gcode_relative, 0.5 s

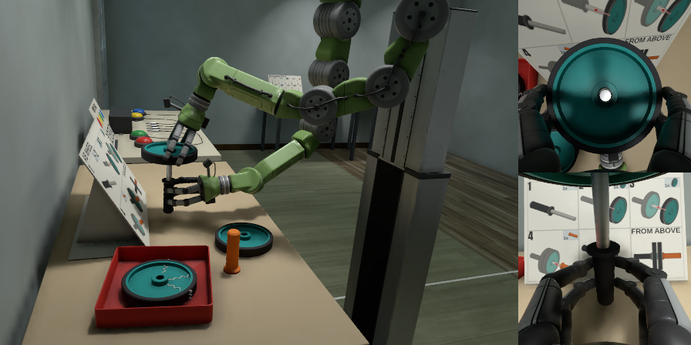R 612 -126 84, 99 -3 -12, -3 -100 0, 23, tips 18 -20 146, 18 19 145, -18 20 146, -18 -20 146. L 601 -123 213, 42 -9 -90, -17 -99 2, 126, tips 19 85 140, 18 -85 140, -18 -80 142, -18 80 142. Base. Camera 737 1020 536, -32 -90 -31, -95 31 7

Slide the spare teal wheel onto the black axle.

T1 G91 G1 X0.0 Y0.0 Z0.0 A0.0 B0.0 C0.0 S7.9
T2 G91 G1 X1.5 Y-0.9 Z-61.4 A0.2 B-0.3 C-0.4 S126.1
T2 M100 (middle) 1.0 0.0 0.1
T2 M100 (ring) 1.0 0.0 0.0
